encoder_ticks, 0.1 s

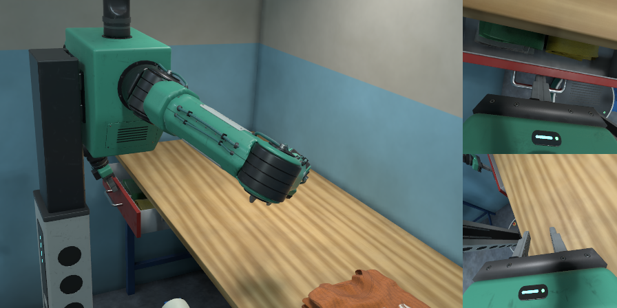R joints 59 79 -87 125 105 -46 -41, 394 -254 1007, -1 64 -77, 94 -26 -22, 42. L joints 19 82 -109 114 -39 -40 124, 165 466 755, 41 0 -91, 0 -100 0, 0. Torso joints 782. Base. Camera -367 -1408 1696, 46 81 -37, 88 -47 6
2720,2945,1058,3468,3241,1530,1587,42,2267,2983,804,3351,1606,1594,3462,0,782,0,0,2048

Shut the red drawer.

2721,2944,1058,3466,3242,1529,1586,42,2288,2979,823,3346,1639,1608,3435,0,781,0,0,2048
